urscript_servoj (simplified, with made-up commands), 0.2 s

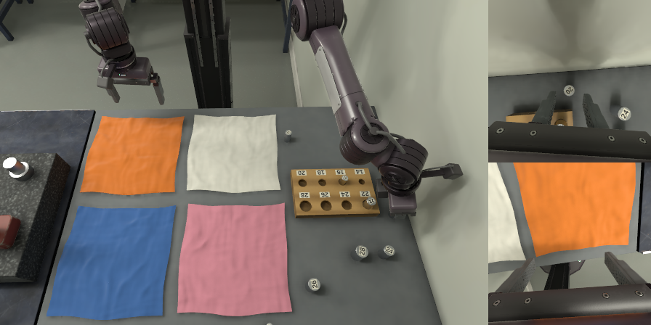R joints -18 -2 -12 122 -21 -107 32, 339 -121 1023, 0 0 -100, 0 -100 0, 110. L joints 43 14 9 35 45 -65 26, 586 534 972, 1 39 -92, 100 -8 -2, 42. Torso joints 945. Base. Camera 859 180 1626, -49 -2 -87, -5 100 1
right: servoj([-0.3055, -0.0394, -0.2177, 2.1344, -0.3679, -1.8605, 0.5504])
right: rq_move(0)
left: servoj([0.7429, 0.2501, 0.1615, 0.6112, 0.7862, -1.1318, 0.4454])
left: rq_move(158)
set_torso([0.945])
set_base([0.000, 0.000, 0.0000])

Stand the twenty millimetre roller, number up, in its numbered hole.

left: servoj([0.8137, 0.2539, 0.1445, 0.4662, 0.7874, -1.0631, 0.5733])
set_base([0.000, 0.000, 0.0002])
